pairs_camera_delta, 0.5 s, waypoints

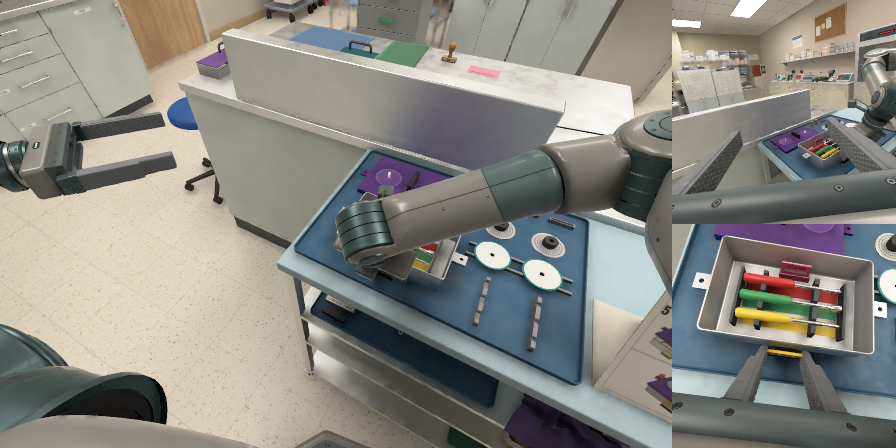R 95 89 657, 22 30 93, 87 37 -32, 49. L -283 -137 507, 89 -30 35, 46 64 -61, 128. Base. Camera 599, 0 -65 -76

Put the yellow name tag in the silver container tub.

R: position x=+1 y=+0 z=+0 rotation rx=-0.1 ry=-0.4 rz=+0.3 grip=+13 | L: position x=+0 y=+0 z=+0 rotation rx=+0.1 ry=+0.0 rz=+0.0 | base forward=+0 left=+0 turn_left=+0.0
